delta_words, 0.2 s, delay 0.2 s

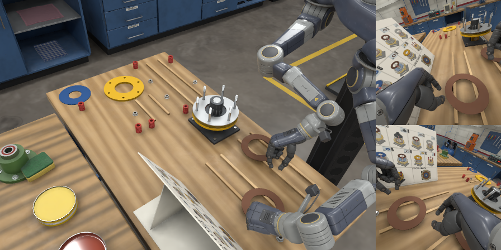R 323 798 641, -10 94 -33, -98 -3 20, 6, tips 15 32 125, 15 62 125, 6 44 74, -10 40 66, -22 39 59. L 244 824 465, 14 93 35, 89 4 -46, 5, tips 15 -32 124, 16 -62 125, 6 -44 74, -10 -40 66, -21 -39 60. Base. Camera 896, 3 70 72, 100 -4 0

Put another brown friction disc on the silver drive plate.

R left 9 down 30 near 23 tipnear 1 cw 11 tipleft 1 open 1t500500499i500500500r500500500l500500500 L left 2 down 5 near 3 ccw 1 open 1t500500501i500500500m500500500r500499500l500500500 B500500500
